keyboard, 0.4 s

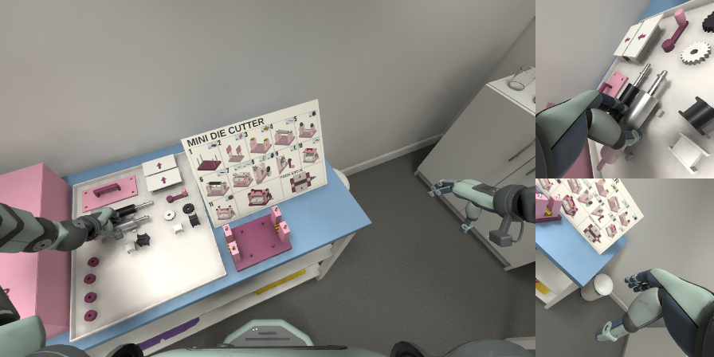R 410 501 265, 1 100 2, -35 -1 94, 81, tips 13 -10 103, 18 89 104, 4 90 105, -10 90 102. L -461 704 313, -1 100 0, 25 1 -97, 23, tips 13 -18 105, 18 -54 106, 3 -53 105, -11 -52 102. Base. Head 0 55. Camera 742, 0 82 58, 100 0 0

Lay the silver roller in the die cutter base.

L> d64 r38 s5 q3 x15
